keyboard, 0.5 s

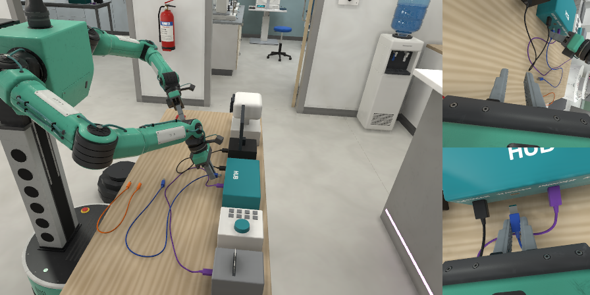R -6 709 968, 41 91 -3, -9 1 -100, 14. L -150 626 1268, 35 64 -68, -6 -71 -70, 27. Base. Camera 1573, 2 52 86, 100 -4 0

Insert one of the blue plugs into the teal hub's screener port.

R> d13 r1 s9 x14
